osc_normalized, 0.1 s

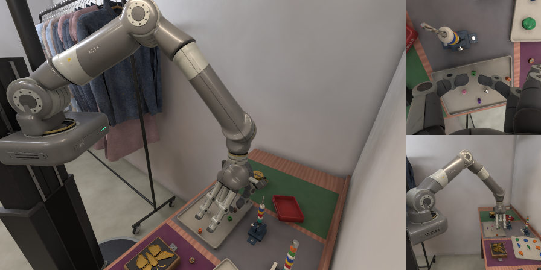R 664 -71 947, 1 -13 -99, -78 -62 7, 18, tips 0 -22 158, 30 122 159, 0 19 161, -30 123 159. Base. Camera 588 -534 1431, -6 90 -42, 100 6 0

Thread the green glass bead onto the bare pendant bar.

[-0.025, 0.015, -0.049, 0.005, 0.003, -0.066, 0.77, 0.000, 0.000, 0.000, 0.000, 0.000, 0.000, 0.000, 0.000, 0.000, 0.000, 0.000, 0.000, 0.000, 0.000, 0.000]
